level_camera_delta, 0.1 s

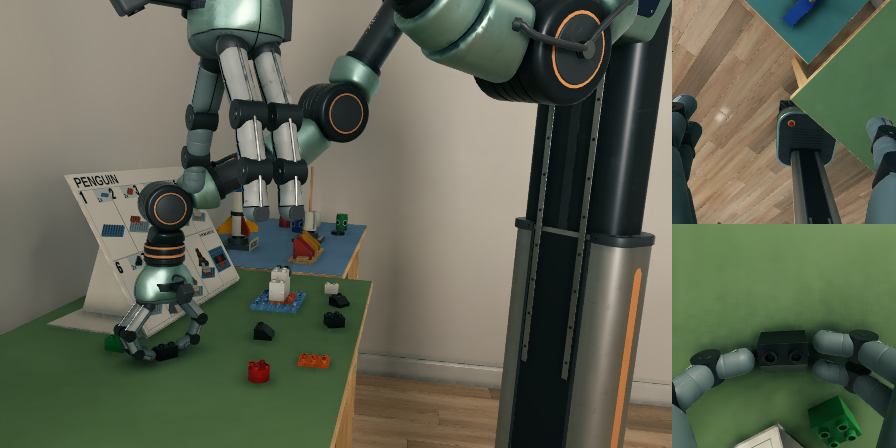R -249 347 826, 0 100 0, -72 0 -69, 40, tips 0 -29 129, 12 27 130, -12 28 130. L -74 35 389, 0 100 0, -53 0 85, 126, tips 0 75 145, 12 -74 147, -12 -74 147. Base. Camera 349, 1 15 99, 100 -6 0

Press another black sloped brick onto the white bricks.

R501500500500500500501t500500500i500500500m500501500 L500500500 B500500500
